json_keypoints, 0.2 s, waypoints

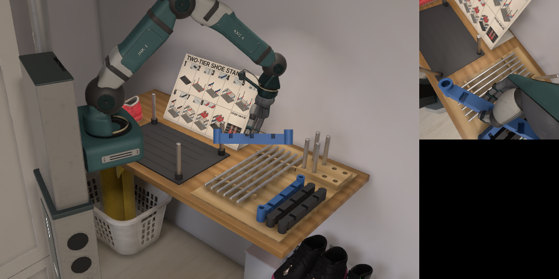R 480 -129 214, -63 -30 -72, 56 47 -68, 20, tips 15 30 124, 24 64 125, 7 66 125. Base. Camera -290 -1240 929, 43 76 -48, 88 -48 2
{"arm": {"points": [555.6, -93.6, 300.4, 468.9, -138.5, 227.9, 491.6, -119.7, 200.3], "thumb": [15.1, 29.7, 124.1], "index": [23.7, 63.8, 125.2], "middle": [6.9, 66.3, 125.1]}, "base": [0.0, 0.0, 0.000]}

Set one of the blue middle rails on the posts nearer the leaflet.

{"arm": {"points": [553.4, -89.9, 304.5, 466.1, -116.5, 225.6, 483.4, -108.8, 208.1], "thumb": [17.1, 51.1, 116.6], "index": [22.1, 53.1, 121.7], "middle": [6.3, 56.5, 121.4]}, "base": [0.2, 0.0, 0.000]}
